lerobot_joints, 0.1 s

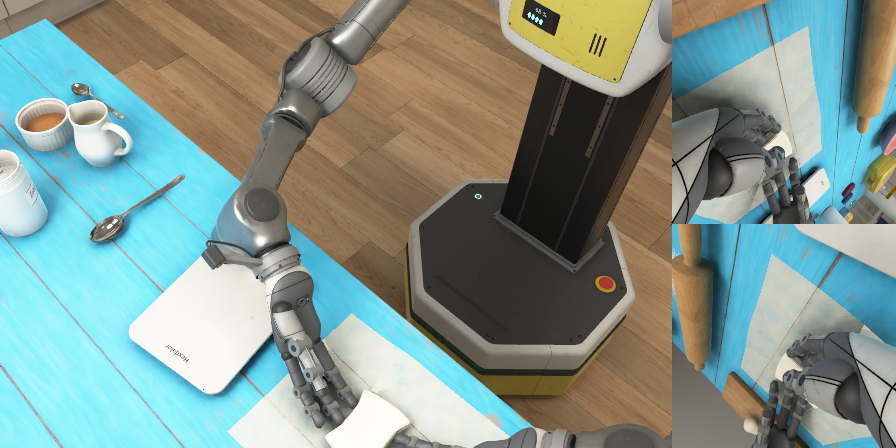R joints 55 15 -36 50 -76 50 -86, 761 130 97, 7 97 24, 26 21 -94, 33, tips 26 89 116, 34 133 123, 6 143 130, -21 135 123. L joints 36 46 -24 64 -62 59 -92, 749 244 97, 30 -92 24, -31 14 94, 33, tips 26 -89 115, 34 -134 122, 6 -142 129, -22 -135 124. Torso joints 617. Camera 1021 406 862, -43 -45 -79, -72 70 -1
{"right_j1.pos": 55.3, "right_j2.pos": 14.8, "right_j3.pos": -35.9, "right_j4.pos": 49.6, "right_j5.pos": -76.4, "right_j6.pos": 50.5, "right_j7.pos": -85.5, "right_grip.pos": 32, "right_thumb_x.pos": 26.4, "right_thumb_y.pos": 88.6, "right_thumb_z.pos": 116.3, "right_index_x.pos": 33.5, "right_index_y.pos": 133.1, "right_index_z.pos": 122.8, "right_middle_x.pos": 6.1, "right_middle_y.pos": 142.7, "right_middle_z.pos": 129.8, "right_ring_x.pos": -21.4, "right_ring_y.pos": 135.2, "right_ring_z.pos": 123.5, "left_j1.pos": 36.1, "left_j2.pos": 46.1, "left_j3.pos": -24.4, "left_j4.pos": 63.6, "left_j5.pos": -61.6, "left_j6.pos": 58.8, "left_j7.pos": -92.0, "left_grip.pos": 32, "left_thumb_x.pos": 26.5, "left_thumb_y.pos": -88.5, "left_thumb_z.pos": 115.5, "left_index_x.pos": 33.7, "left_index_y.pos": -133.6, "left_index_z.pos": 122.1, "left_middle_x.pos": 5.9, "left_middle_y.pos": -142.4, "left_middle_z.pos": 129.4, "left_ring_x.pos": -21.6, "left_ring_y.pos": -134.6, "left_ring_z.pos": 123.8, "t1.pos": 616.9}

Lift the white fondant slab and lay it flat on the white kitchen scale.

{"right_j1.pos": 53.6, "right_j2.pos": 13.6, "right_j3.pos": -34.3, "right_j4.pos": 48.7, "right_j5.pos": -74.8, "right_j6.pos": 49.7, "right_j7.pos": -87.6, "right_grip.pos": 24, "right_thumb_x.pos": 26.4, "right_thumb_y.pos": 88.6, "right_thumb_z.pos": 115.3, "right_index_x.pos": 32.5, "right_index_y.pos": 124.1, "right_index_z.pos": 127.8, "right_middle_x.pos": 6.1, "right_middle_y.pos": 131.7, "right_middle_z.pos": 134.8, "right_ring_x.pos": -20.4, "right_ring_y.pos": 126.2, "right_ring_z.pos": 128.5, "left_j1.pos": 35.1, "left_j2.pos": 44.5, "left_j3.pos": -23.1, "left_j4.pos": 62.2, "left_j5.pos": -59.8, "left_j6.pos": 59.0, "left_j7.pos": -93.8, "left_grip.pos": 18, "left_thumb_x.pos": 27.5, "left_thumb_y.pos": -93.5, "left_thumb_z.pos": 111.5, "left_index_x.pos": 31.7, "left_index_y.pos": -121.6, "left_index_z.pos": 128.1, "left_middle_x.pos": 5.9, "left_middle_y.pos": -128.4, "left_middle_z.pos": 136.4, "left_ring_x.pos": -20.5, "left_ring_y.pos": -122.6, "left_ring_z.pos": 129.8, "t1.pos": 616.8}
